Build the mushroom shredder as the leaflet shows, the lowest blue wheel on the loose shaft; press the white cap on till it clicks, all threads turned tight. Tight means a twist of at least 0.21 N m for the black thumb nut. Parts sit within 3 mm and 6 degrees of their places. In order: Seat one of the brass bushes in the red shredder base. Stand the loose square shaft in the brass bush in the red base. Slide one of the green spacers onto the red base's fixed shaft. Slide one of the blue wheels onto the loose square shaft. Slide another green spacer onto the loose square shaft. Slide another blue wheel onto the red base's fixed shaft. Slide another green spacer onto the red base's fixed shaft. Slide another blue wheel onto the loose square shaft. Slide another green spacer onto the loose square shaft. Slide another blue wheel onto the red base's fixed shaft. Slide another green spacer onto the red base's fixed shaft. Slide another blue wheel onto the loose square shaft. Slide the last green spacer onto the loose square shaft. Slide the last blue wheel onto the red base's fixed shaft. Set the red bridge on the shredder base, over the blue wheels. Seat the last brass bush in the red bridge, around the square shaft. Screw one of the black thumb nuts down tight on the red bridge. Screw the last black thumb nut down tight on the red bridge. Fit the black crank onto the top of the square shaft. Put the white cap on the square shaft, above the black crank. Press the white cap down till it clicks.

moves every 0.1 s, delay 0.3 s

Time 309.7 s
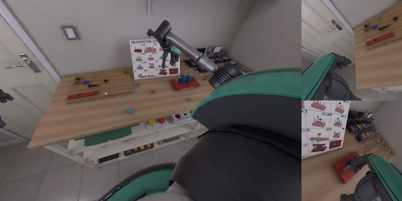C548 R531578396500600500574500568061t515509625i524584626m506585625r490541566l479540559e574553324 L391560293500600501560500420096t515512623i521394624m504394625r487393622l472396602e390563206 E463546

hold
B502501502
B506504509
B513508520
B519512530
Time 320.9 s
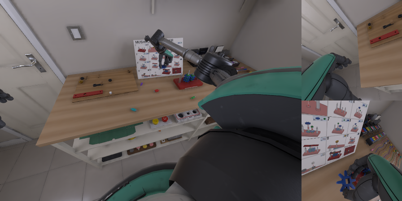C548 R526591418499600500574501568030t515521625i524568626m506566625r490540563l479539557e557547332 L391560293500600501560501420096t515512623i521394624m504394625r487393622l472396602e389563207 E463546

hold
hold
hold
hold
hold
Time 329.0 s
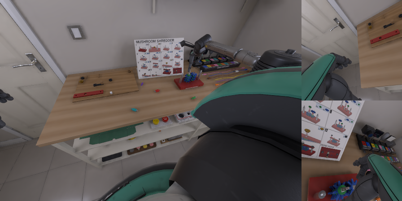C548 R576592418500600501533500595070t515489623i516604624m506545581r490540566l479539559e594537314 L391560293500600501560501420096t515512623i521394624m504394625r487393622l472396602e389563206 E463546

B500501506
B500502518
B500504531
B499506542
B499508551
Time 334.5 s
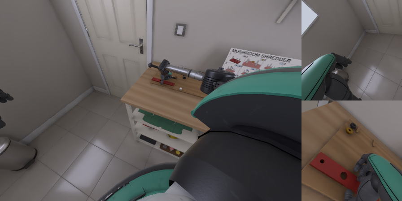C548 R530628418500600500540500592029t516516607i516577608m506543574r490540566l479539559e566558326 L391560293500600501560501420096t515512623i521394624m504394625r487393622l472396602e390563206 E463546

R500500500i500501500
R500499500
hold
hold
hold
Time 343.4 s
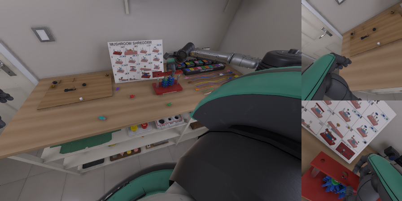C548 R536599401500600499471501596019t517523607i517569608m506545563r490543556l478542551e595536312 L391560293500600501560501420096t515512623i521394624m504394625r487393622l472396602e389563206 E463546

R500505500
R500504500
R500504500
R500504500
R500504500
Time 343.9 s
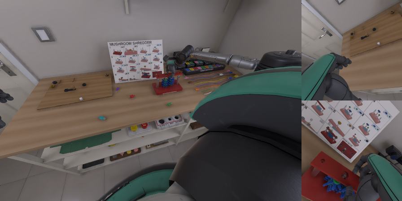C548 R536602401500600499471501596019t517523607i517569608m506545563r490543556l478542551e595537313 L391560293500600501560501420096t515512623i521394624m504394625r487393622l472396602e390563206 E463546

R500504499
hold
hold
hold
R500501500
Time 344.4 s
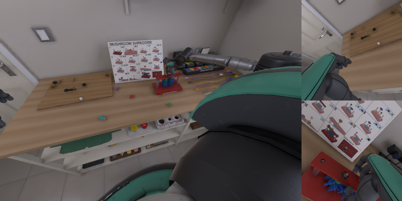C548 R536604401500600499471501596019t517523607i517569608m506545563r490543556l478542551e595538313 L391560293500600501560501420096t515512623i521394624m504394625r487393622l472396602e390563206 E463546

R500504500
R500506500
R500507500
R500505500
hold
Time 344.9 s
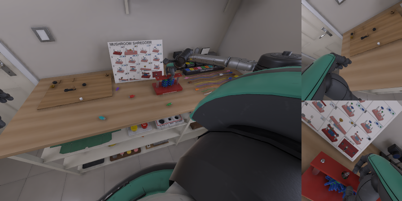C548 R536606401500600499471501596019t517523607i517569608m506545563r490543556l478542551e595538313 L391560293500600501560501420096t515512623i521394624m504394625r487393622l472396602e390563206 E463546

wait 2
R500500499t500502499i500496499
Rt501500500i500499500
Rt500499500i500501500
Rt499498500i500502500
Rt499497500i500502500
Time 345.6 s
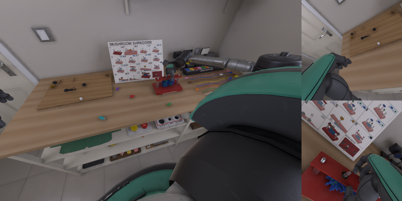C548 R536608401500600499471501596019t517523607i517569608m506545563r490543556l478542551e594539313 L391560293500600501560501420096t515512623i521394624m504394625r487393622l472396602e390563206 E463546

Rt499497500i500503500
Rt499493501i499507500m500499504r500498503l501498502
Rt500495501m500498507r500497504l500499503
Rm500498507r500498506l501498506
Rm500500506l500499504
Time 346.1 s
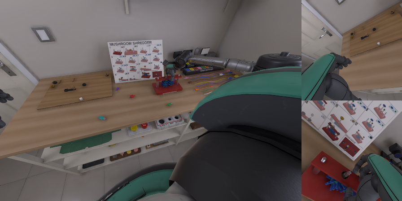C548 R536608401500600499471501596024t516520607i517572608m506545563r490543556l478542551e594539313 L391560293500600501560501420096t515512623i521394624m504394625r487393622l472396602e390563206 E463546

R500493500m500500504
R500481500m500500503r500500502l500500502
R500467500m500500502r500500502
R500457499r500500502
R500451499r500500502l500500501
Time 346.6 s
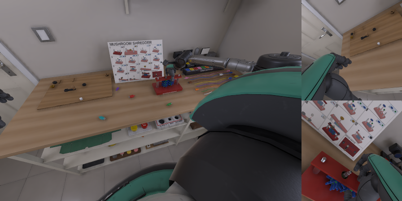C548 R536607401500600499471501596031t516515608i516578608m506544572r490540563l478540557e595538313 L391560293500600501560501420096t515512623i521394624m504394625r487393622l472396602e390563206 E463546

R500450499
R500450500
R500450500l501500501
R500450499
R500450499
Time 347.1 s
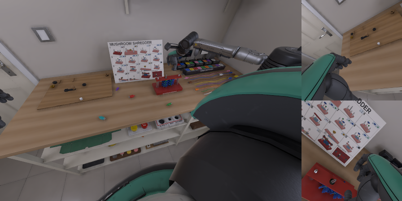C548 R536584401500600499472501596031t516515608i516578608m506543574r490540565l478540559e597534312 L391560293500600501560501420096t515512623i521394624m504394625r487393622l472396602e390563206 E463546

R500455499
R499463499500499500500
R500476500
R500489500
hold
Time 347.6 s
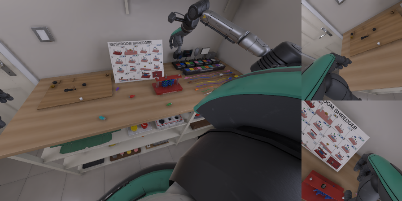C548 R537558401500600500472501596031t516515608i516578608m506543574r490540566l479540560e594533314 L391560293500600501560501420096t515512623i521394624m504394625r487393622l472396602e390563206 E463546

hold
hold
Rt500500501i500501502m500500501
Rt501496508i500507510m500501512
Rt501487514i502517515m499514534
Rt499479513i505522512m499537546
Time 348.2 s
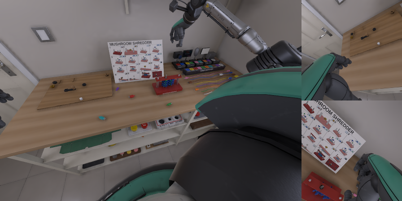C548 R537551401501600500471500596031t516515608i516579608m506543574r490540566l479540560e592533316 L391560293500600501560501420096t515512623i521394624m504394625r487393622l472396602e389563206 E463546

R500500500t500479507i507517506m501557536
Rt499487502i506508501m501548516
Rt499494499i503503500m501528502
hold
hold
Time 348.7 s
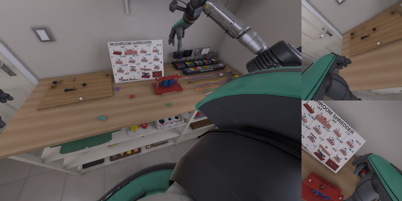C548 R537551401501600500471500596090t517491624i522604624m506589626r490540566l479540560e592533316 L391560293500600501560501420096t515512623i521394624m504394625r487393622l472396602e390563206 E463546

B500500501
B503501509
B507504522
B512507536
B517510549
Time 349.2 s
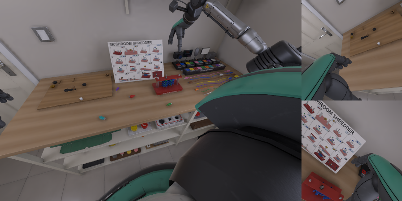C548 R536551401501600500471500596096t515488623i523606624m506606626r490540566l479540560e592533315 L391560293500600501560501420096t515512623i521394624m504394625r487393622l472396602e389563207 E463546

B520511560
B522513567
B523514571
B524514573
B523514571
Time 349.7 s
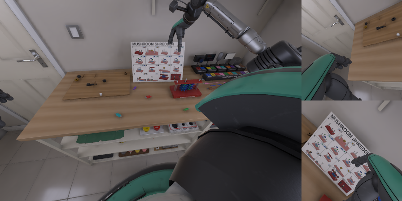C548 R536552401500600500471501596096t515488623i523606624m506606626r490540566l479540560e596533312 L391560293500600501560500420096t515512623i521394624m504394625r487393622l472396602e390563208 E463546

B521513566
B519511558
B515509547
B511506534
B506503520
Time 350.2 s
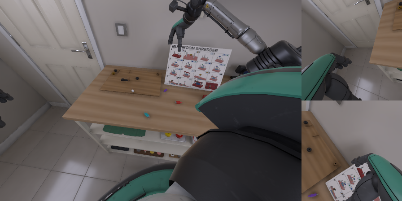C548 R537552401501600499471501596096t515488623i523606624m506606626r490540566l479540560e596533313 L391560293500600501560500420096t515512623i521394624m504394625r487393622l472396602e391563208 E463546

B503501509
B504500511
B510500524
B515500539
B520500551
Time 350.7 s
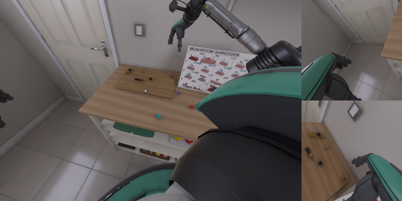C548 R537551401501600500472501596096t515488623i523606624m506606626r490540566l479540560e592533316 L391560293500600501560500420096t515512623i521394624m504394625r487393622l472396602e390563206 E463546

B524500561
B527500568
B527500571
B527501572
B526501570
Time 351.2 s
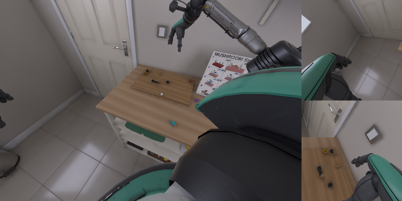C548 R536552401500600500471501596096t515488623i523606624m506606626r490540566l479540560e595533312 L391560293500600501560500420096t515512623i521394624m504394625r487393622l472396602e390563208 E463546

B524500564
B521500556
B517500545
B512500531
B506500516
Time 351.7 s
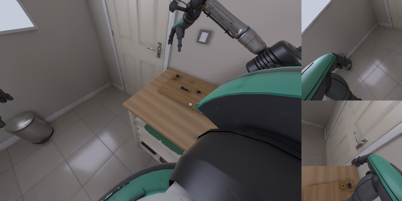C548 R537552401501600499471501596096t515488623i523606624m506606626r490540566l479540560e595533313 L391560293500600501560500420096t515512623i521394624m504394625r487393622l472396602e390563207 E463546

hold
hold
hold
hold
hold
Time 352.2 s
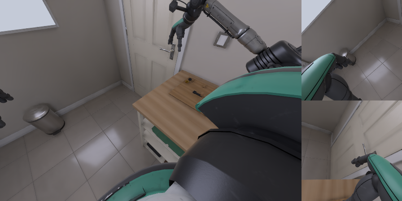C548 R537551401501600500472501596096t515488623i523606624m506606626r490540566l479540560e592533316 L391560293500600501560500420096t515512623i521394624m504394625r487393622l472396602e390563206 E463546

hold
hold
hold
hold
R501502512t500508502i500498501m500498500
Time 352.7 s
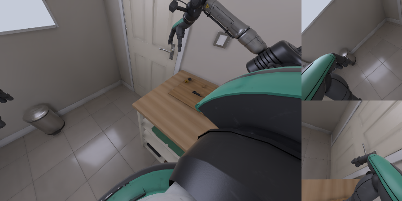C548 R537552401501600500471501596096t515488623i523606624m506606626r490540566l479540560e592533315 L391560293500600501560500420096t515512623i521394624m504394625r487393622l472396602e390563206 E463546

R502506526t500513502i500492501m500492500
R508515534500502500500t500516501i500489501m500488500
R515524535500504500500t500512500i500488500m500489500
R523532527501505500500t499510500i500489500m500488500
R528537518501505500500t499512500i500489500m500488500
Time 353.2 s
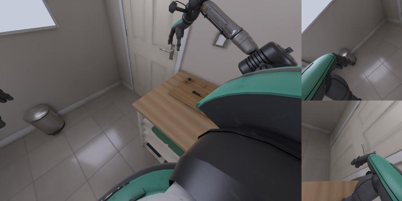C548 R537553408500600499472501596088t516498625i523600626m506601626r490540566l479540560e588535319 L391560293500600501560501420096t515512623i521394624m504394625r487393622l472396602e389563207 E463546

R532539510501506500500t500508500i500488500m500488500
R531540505501506500500t500505500i500490500m500490500
R531540502501506500500t500503500i500495500m500495500
R531540500501506500500t500501500i501500500m500499500
R531540498500506500500t501506499i500498499m500497499r500500498l500500499
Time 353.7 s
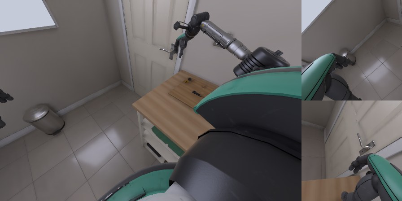C548 R551572419500600500481500598052t515514625i523581625m506582626r490540566l479540560e587538320 L391560293500600501560501420096t515512623i521394624m504394625r487393622l472396602e389563206 E463546

R531541498500506500500t500500499i500499500m500499500r499500500l500499500
R531540498501506500500t500499500r500500501
R531540498500505500500r500500501
R527541498500505500500
R521541499500504500500
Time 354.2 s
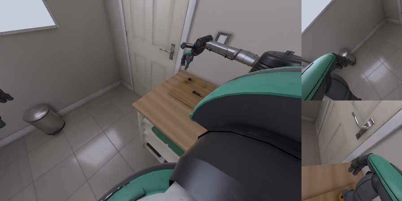C548 R568594418500600500491500600044t515518624i523577625m506577625r490540565l479539559e594538314 L391560293500600501560501420096t515512623i521394624m504394625r487393622l472396602e389563206 E463546

R513535499500502499500
R506525499501501499500
R502513499
hold
hold
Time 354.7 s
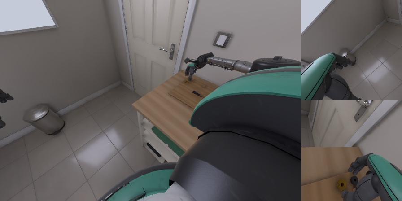C548 R579615417500600500498500600046t515516624i523577626m506578626r490540566l479539560e593542314 L391560293500600501560501420096t515512623i521394624m504394625r487393622l472396602e389563206 E463546

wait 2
R500500500
R500502500
R500504500
R500505500499500500500
R500505500
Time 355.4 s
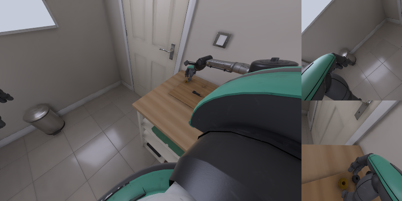C548 R579617417500600501498499600046t515516624i523577626m506578626r490540566l479539560e593543314 L391560293500600501560501420096t515512623i521394624m504394625r487393622l472396602e390563206 E463546

R500505500
R500505500
R500505500
R500504500
R500504500
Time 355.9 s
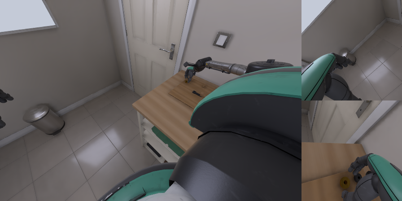C548 R580620417500600500498500600046t515516624i523577626m506578626r490540566l479539560e592544314 L391560293500600501560501420096t515512623i521394624m504394625r487393622l472396602e390563206 E463546

R500505500
R500505500
R500505500
R500505500
R500505500
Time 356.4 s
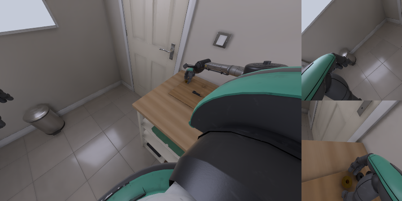C548 R580623417500600500498500600046t515516624i523577626m506578626r490540566l479539560e591546315 L391560293500600501560501420096t515512623i521394624m504394625r487393622l472396602e390563206 E463546

R500505500
R500505499
R500499499
hold
hold
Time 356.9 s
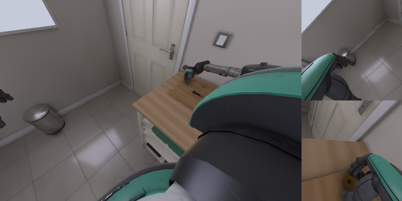C548 R580625418500600500498500600046t515516624i523577625m506577625r490540566l479539560e590547315 L391560293500600501560501420096t515512623i521394624m504394625r487393622l472396602e390563207 E463546

hold
hold
R500500500
R500500500
R500499500
R500498500
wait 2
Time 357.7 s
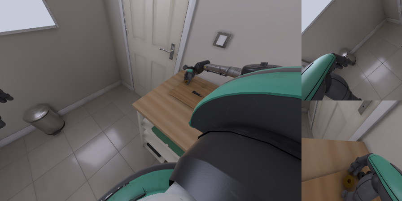C548 R580625418500600500498500600046t515516624i523577626m506577625r490540566l479539560e590547315 L391560293500600501560501420096t515512623i521394624m504394625r487393622l472396602e390563206 E463546

hold
Rt500504500i500496500m500496500
Rt500510500i500490500m500490500
Rt500512500i500488500m500488500
Rt500511500i500488500m500487500
Rt500509500i500494500m500494500
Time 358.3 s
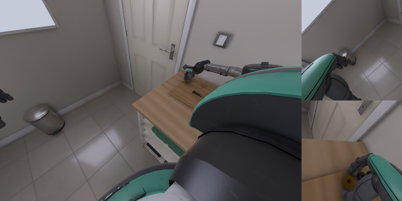C548 R579624418500600500498500600044t515517624i523576626m506577626r490540566l479539560e591547315 L391560293500600501560501420096t515512623i521394624m504394625r487393622l472396602e390563206 E463546

Rt500501499i500498499m500499499
Rt501506498i499497498m500499498r500500499l500501499
Rt501510497i499494498m500496498r500500497l501500497
Rt501511497l501500497
Rr500500497l501500497
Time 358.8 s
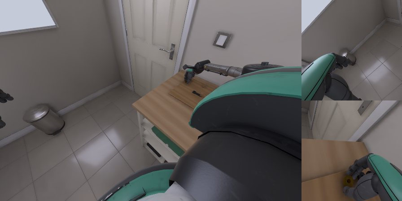C548 R580624418500600500498500600024t515526625i524566626m506565626r490540566l479539560e591547315 L391560293500600501560501420096t515512623i521394624m504394625r487393622l472396602e390563206 E463546

Rm500496499r500500497l501500497
Ri499493498r500500497
Rr500500497l500500498
R500496499
R500486499t502510498r500501497l500501498
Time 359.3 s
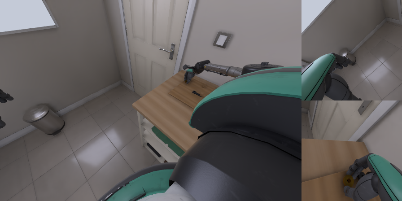C548 R580624418500600500498500600023t515527624i524566626m506564625r490540562l479539556e591547315 L391560293500600501560501420096t515512623i521394624m504394625r487393622l472396602e389563206 E463546

R500474499500501501500
R498463499500504501500
R495456497500506500500r499501499l500501499
R491454495500509500500
R489454494500512500500
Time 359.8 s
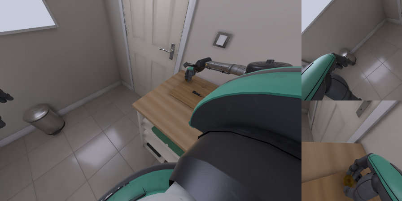C548 R579619417500600500498500600023t515527624i524565625m506564625r491540558l479540552e593544314 L391560293500600501560500420096t515512623i521394624m504394625r487393622l472396602e389563206 E463546

R488455493499513500500t501510498r500501499l500501499
R488456493499513500500
R488456493499512500500
R488459493499511500500
R490466495499510500500
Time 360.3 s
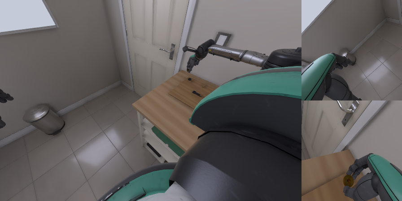C548 R575594415500600500517500599023t515527624i524565625m506564625r490541557l478541551e597534311 L391560293500600501560501420096t515512623i521394624m504394625r487393622l472396602e390563206 E463546

R493475496499507500500
R497487498
R499497499500501500500
hold
R500500500
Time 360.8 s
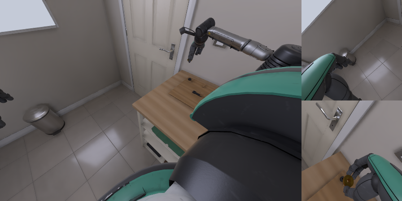C548 R569574412500600500536500593023t515527624i524565625m506564625r490542556l478542551e597533312 L391560293500600501560501420096t515512623i521394624m504394625r487393622l472396602e390563206 E463546

B500500499
B499501494
B497502485
B495502475
R501499498500500501500 B494503466
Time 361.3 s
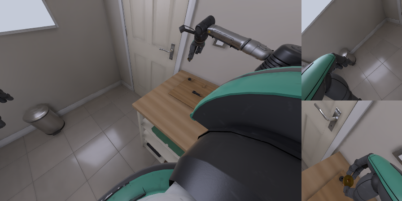C548 R569574412500600500537500593023t515527624i524565625m506564625r490542556l478542551e596533312 L391560293500600501560501420096t515512623i521394624m504394625r487393622l472396602e390563206 E463546

R502499499 B493504458
B491505450
B490506443
B489507436
B488508431
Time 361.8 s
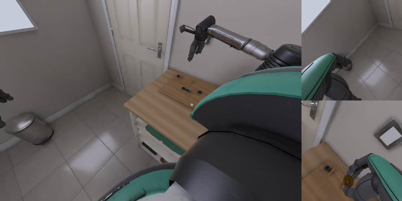C548 R569574412499600500537500593023t515527624i524565625m506564625r490542556l478542551e595533314 L391560293500600501560501420096t515512623i521394624m504394625r487393622l472396602e390563205 E463546

B486508426
B486508423
R500499499 B486508420
B486509419
B486509419
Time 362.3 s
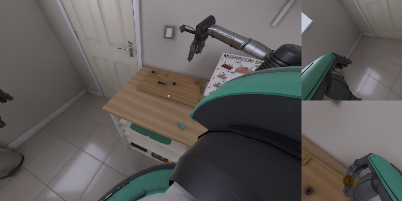C548 R569574412499600500537500593023t515527624i524565625m506564625r490542556l478542551e594533315 L391560293500600501560500420096t515512623i521394624m504394625r487393622l472396602e390563204 E463546

B486509420
B486509422
B487508425
B488507430
B488507435
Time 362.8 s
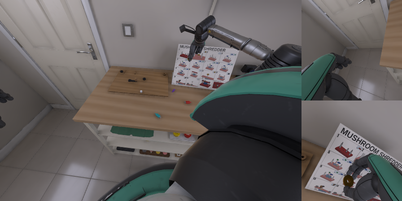C548 R569574412499600500537500593023t515527624i524565625m506564625r490542556l478542551e594533315 L391560293500600500560500420096t515512623i521394624m504394625r487393622l472396602e390563204 E463546

B489506441
B491505448
B493505456
B494504465
R499500501500500499500 B495502474
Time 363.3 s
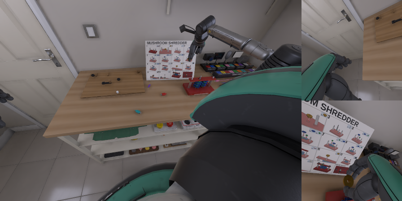C548 R569574412499600500537500593023t515527624i524565625m506564625r490542556l478542551e594533314 L391560293500600501560501420096t515512623i521394624m504394625r487393622l472396602e390563205 E463546

B497501483
R500500500 B498501492
hold
hold
hold
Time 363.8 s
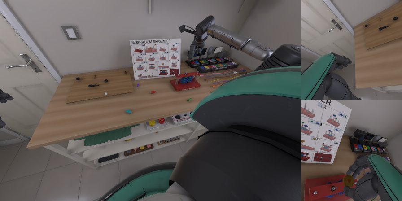C548 R569574412500600500537500593023t515527624i524565625m506564625r490542556l478542551e596533312 L391560293500600501560501420096t515512623i521394624m504394625r487393622l472396602e389563206 E463546

hold
hold
R501511499
R501523499
R501532498
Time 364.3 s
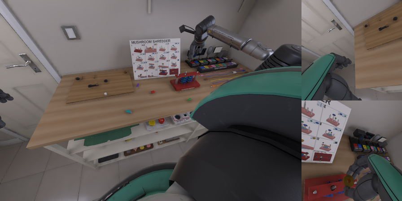C548 R569574412500600500537500593023t515527624i524565625m506564625r490542556l478542551e596533312 L391560293500600501560501420096t515512623i521394624m504394625r487393622l472396602e390563206 E463546

R501535498
R502531499
R501522500
R500512499
hold
